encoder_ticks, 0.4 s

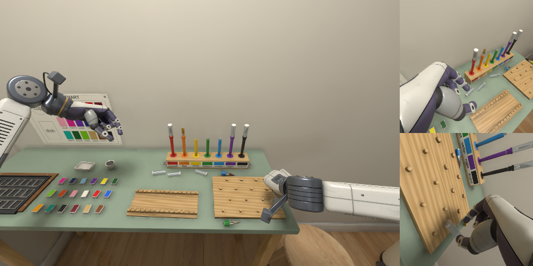R joints 92 60 -111 127 30 -70 49, 519 -269 59, 20 -45 -87, 91 41 0, 15, tips 15 26 124, 15 68 125, 6 44 74, -10 40 66, -21 39 59. L joints 61 50 -26 83 94 -89 21, 585 280 262, -26 -57 -78, -95 31 8, 13, tips 15 -27 124, 15 -66 126, 6 -43 74, -10 -40 66, -21 -39 60. Torso joints 627. Base. Camera 139 1 559, 84 1 -55, 1 -100 0
3091,2735,790,3489,2395,1254,2610,15,15,26,124,15,68,125,6,44,74,-10,40,66,-21,39,59,2747,2614,1751,2994,3118,1032,2283,13,15,-27,124,15,-66,126,6,-43,74,-10,-40,66,-21,-39,60,627,0,0,2048

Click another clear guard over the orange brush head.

3050,2726,783,3471,2350,1272,2636,15,16,26,124,15,68,125,6,44,75,-10,40,66,-22,39,59,2747,2614,1752,2994,3118,1032,2283,13,15,-26,124,15,-66,126,6,-43,74,-10,-40,66,-21,-39,60,627,0,0,2048
